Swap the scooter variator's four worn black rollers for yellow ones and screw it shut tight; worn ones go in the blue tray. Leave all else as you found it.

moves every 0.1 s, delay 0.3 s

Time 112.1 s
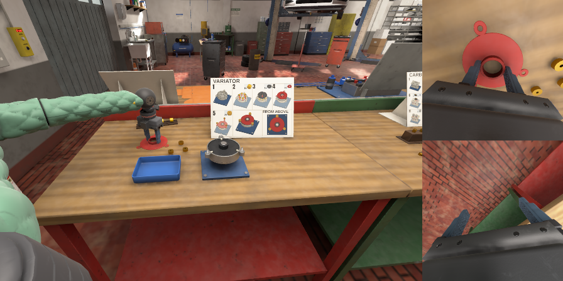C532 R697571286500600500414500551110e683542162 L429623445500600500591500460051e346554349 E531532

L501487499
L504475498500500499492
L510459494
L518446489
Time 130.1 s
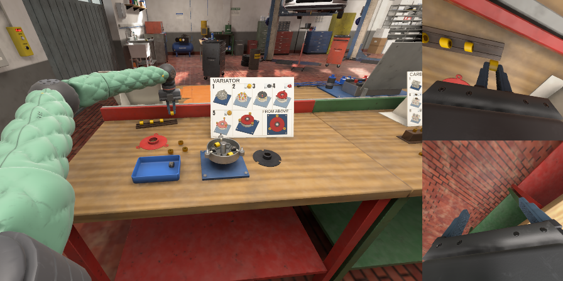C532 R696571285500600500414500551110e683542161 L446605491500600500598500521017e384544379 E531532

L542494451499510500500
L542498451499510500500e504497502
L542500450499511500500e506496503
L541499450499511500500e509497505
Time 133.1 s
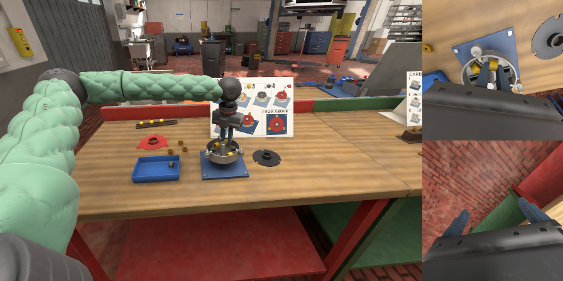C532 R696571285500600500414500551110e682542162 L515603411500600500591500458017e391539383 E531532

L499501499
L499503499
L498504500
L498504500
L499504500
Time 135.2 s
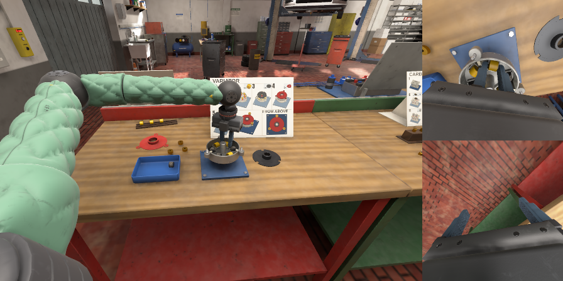C532 R696571285500600500414500551110e682542162 L515607411500600501591501458023e391541383 E531532

L493475487
L487488475
L482496464
L482504465
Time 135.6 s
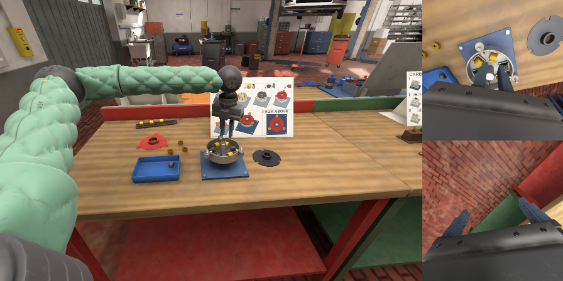C532 R696572285500600500414500551110e682542162 L514593410500600501591501458023e391536382 E531532

L487514475499500500500
L493521487e498506500
L497522495
L499516499
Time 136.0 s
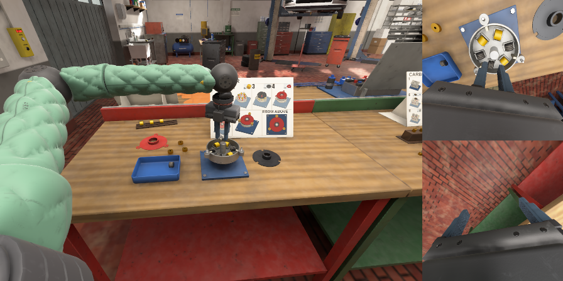C532 R696572285500600500414500551110e682542162 L508591397500600501591501458023e383537379 E531532

L498508500
L498501499
L498499499
hold
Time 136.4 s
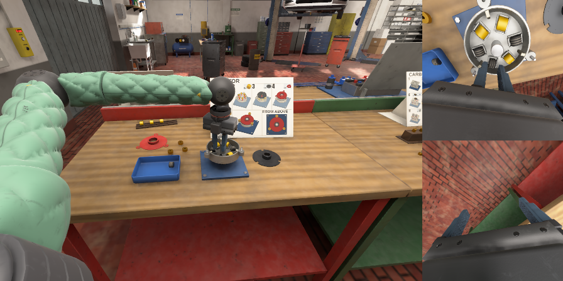C532 R696572286500600500414500551110e682542162 L507600394500600500591500458023e382539378 E531532

hold
hold
hold
L499504499
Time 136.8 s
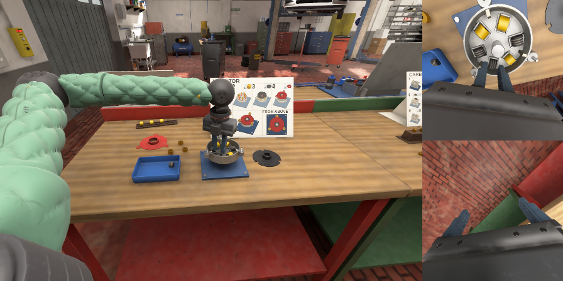C532 R696572285500600500414500551110e682542162 L507601394500600500591500458023e381540378 E531532

L499508499
L499510500
L499510500
L499507500
L498503500500500499477
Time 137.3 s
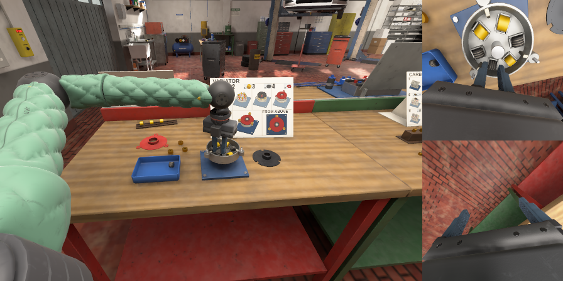C532 R696572285500600500414500551110e682542162 L507603394500600500591500458023e382541378 E531532

L498501499
hold
hold
hold
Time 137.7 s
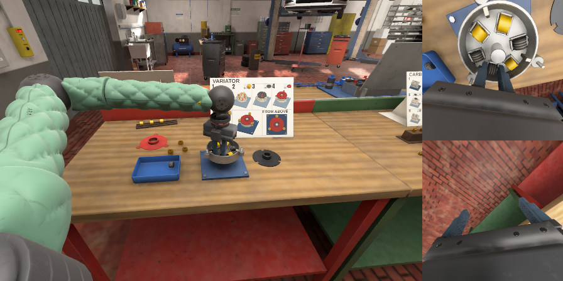C532 R696572285500600500414500551110e682542162 L507606394500600500591500458023e381542378 E531532

hold
L499491500
L499480500
L499465499e506486501
L497455499e505484500
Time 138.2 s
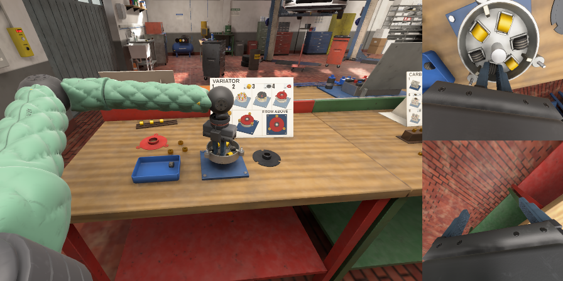C532 R696572285500600500414500551110e682542162 L507607394500600500591500458017e381542378 E531532

L492463499500498500500e500490498
L484480498500495500500e491496494
L470492497500493500500
L458497496500493500500
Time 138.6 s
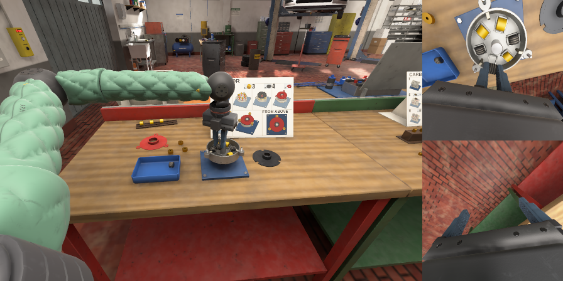C532 R696572285500600500414500551110e682542162 L507593394500600500591500458017e381537377 E531532

L447499494500492500500
L439500492500491501500
L436506492500491501500
L439515493499492500500
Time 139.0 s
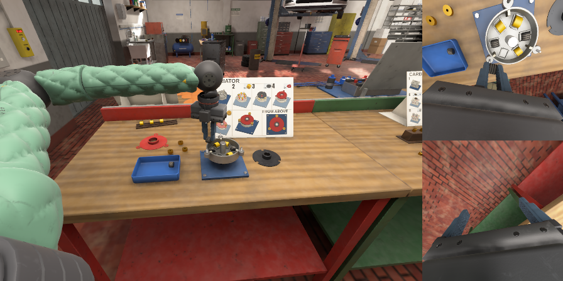C532 R696572285500600500414500551110e682542162 L495588393501600500594500466017e370538371 E531532

L445531494499492500500
L452543495500492501500
L463541496500492501500
L476529497500494500500
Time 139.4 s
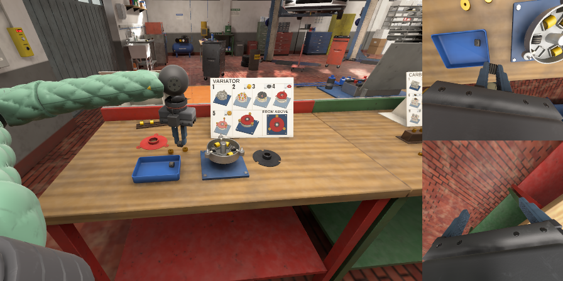C532 R696571285500600500414500551110e683542162 L472590390500600501597500477017e349548353 E531532

L488516498
L496506498501499500500
L499500499
hold
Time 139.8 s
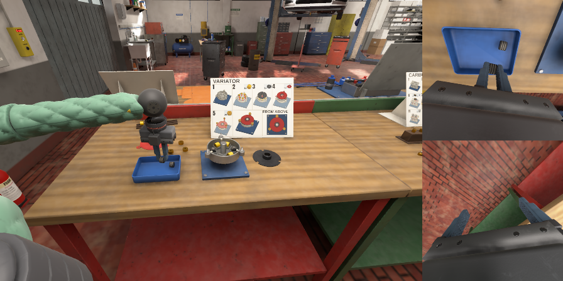C532 R697571286500600500414500551110e683542163 L453608389500600500599500490017e338556338 E531532

hold
hold
hold
hold
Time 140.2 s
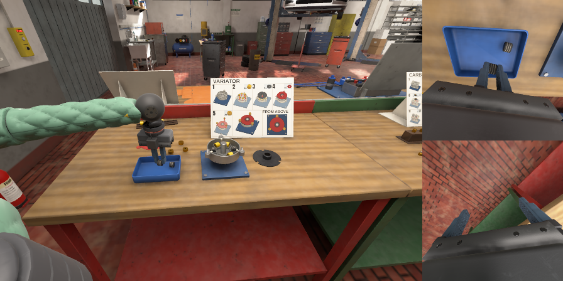C532 R697571286500600500414500551110e683542163 L452610389500600500600500491017e336556337 E531532

L501499499
hold
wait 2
L500509499
L500519499
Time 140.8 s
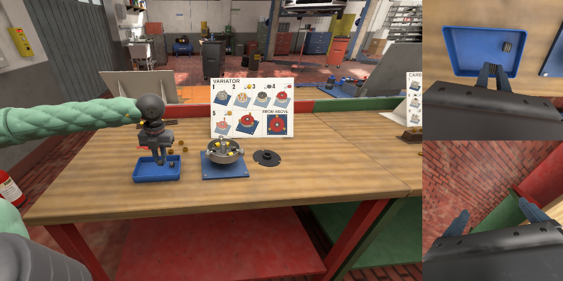C532 R697571286500600500414500551110e683542163 L452610389500600500600500491017e337556337 E531532

L499521499
L499517499
L499511499
L500505499
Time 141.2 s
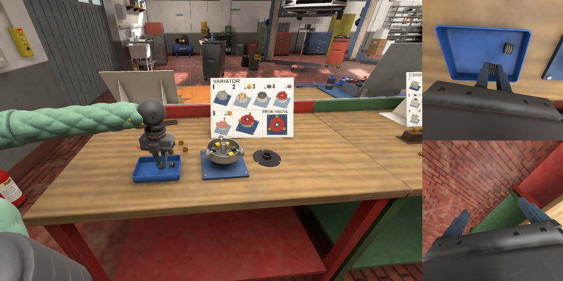C532 R697571286500600500414500551110e683542163 L453615388500600500600500491017e337557338 E531532

hold
hold
hold
L499499500500500500510
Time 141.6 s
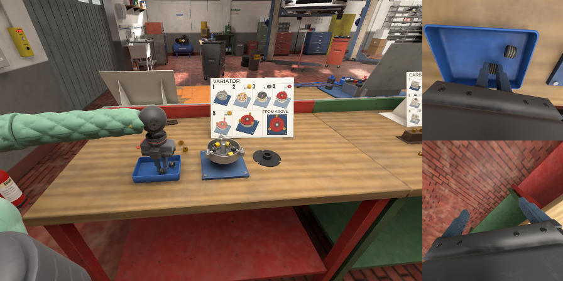C532 R697571286500600500414500551110e683542163 L453620388500600500600500491017e337557338 E531532

hold
hold
hold
L500495499
L500488499
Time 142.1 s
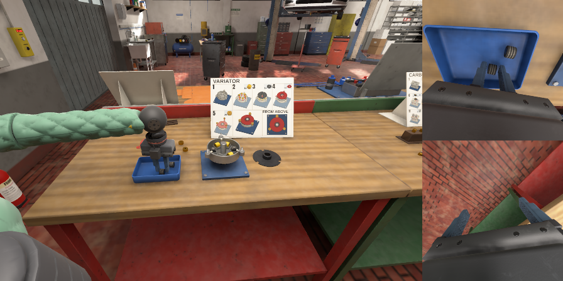C532 R697571286500600500414500551110e683542163 L453620389500600500600500491027e337557338 E531532

L499476502500499500509
L497464508500498500500
L495466518500497500500
L492480530500496500500
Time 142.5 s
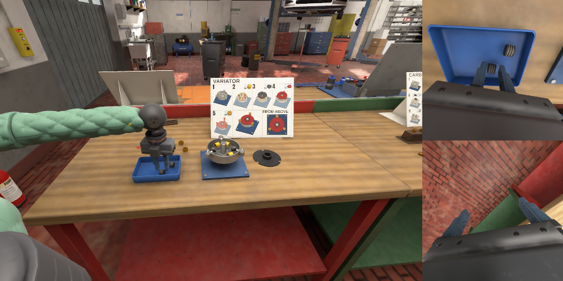C532 R697571286500600500414500551110e683542163 L453617388500600500600500491035e337557338 E531532

L490492543500495500500
L487498554500495500500
Re500499504 L486500558500495500500e516491521
L485499560500495500500
